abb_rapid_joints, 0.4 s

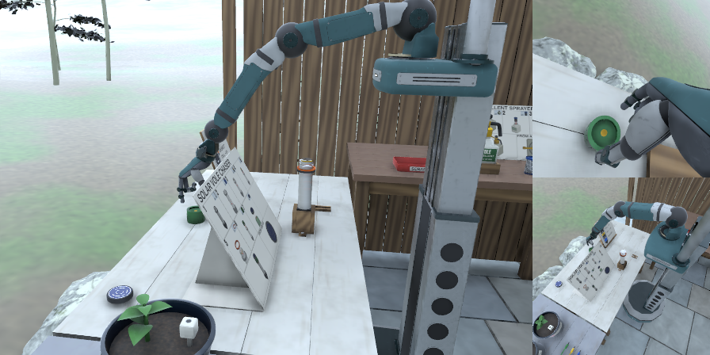R joints -4 94 52 8 22, 698 66 76, -18 21 -96, 94 -24 -23, 52, tips 15 1 125, 15 92 126, 6 43 74. Torso joints 949. Base. Camera 250 1250 561, 16 -94 -31, -98 -18 1
MoveAbsJ [-3.6,93.8,52.4,8.4,21.7], vmax, fine, tool0;
g_MoveTo 51.7;
Set_thumb [15.1,1.1,124.8];
Set_index [15.2,92.4,125.9];
Set_middle [6.2,43.3,74.1];
Set_torso [949.3];
Set_base [0.0,0.0,0.0];

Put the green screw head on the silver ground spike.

MoveAbsJ [-3.7,96.1,58.1,-8.8,28.1], vmax, fine, tool0;
Set_thumb [15.2,1.0,124.8];
Set_index [15.2,92.6,125.9];
Set_middle [6.2,43.3,74.2];
